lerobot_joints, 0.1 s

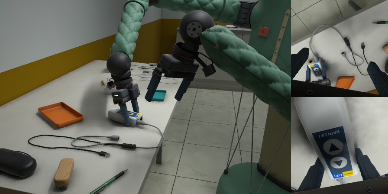R joints 105 19 -129 83 -53 55 103, 850 -10 21, -14 22 -97, -85 -53 0, 55. L joints 53 35 -34 104 62 -102 -35, 842 210 181, 28 -25 -93, 95 21 23, 110. Torso joints 633. Camera 1202 807 444, -42 -84 -36, -89 45 0
{"right_j1.pos": 104.8, "right_j2.pos": 18.8, "right_j3.pos": -128.6, "right_j4.pos": 83.0, "right_j5.pos": -52.6, "right_j6.pos": 54.7, "right_j7.pos": 102.7, "right_grip.pos": 50, "left_j1.pos": 52.9, "left_j2.pos": 34.9, "left_j3.pos": -34.2, "left_j4.pos": 103.8, "left_j5.pos": 61.5, "left_j6.pos": -102.5, "left_j7.pos": -35.2, "left_grip.pos": 100, "t1.pos": 632.9}

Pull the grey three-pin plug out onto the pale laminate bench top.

{"right_j1.pos": 104.8, "right_j2.pos": 18.8, "right_j3.pos": -128.7, "right_j4.pos": 83.1, "right_j5.pos": -52.8, "right_j6.pos": 54.5, "right_j7.pos": 102.9, "right_grip.pos": 40, "left_j1.pos": 52.9, "left_j2.pos": 34.9, "left_j3.pos": -34.2, "left_j4.pos": 103.8, "left_j5.pos": 61.5, "left_j6.pos": -102.5, "left_j7.pos": -35.2, "left_grip.pos": 100, "t1.pos": 632.9}
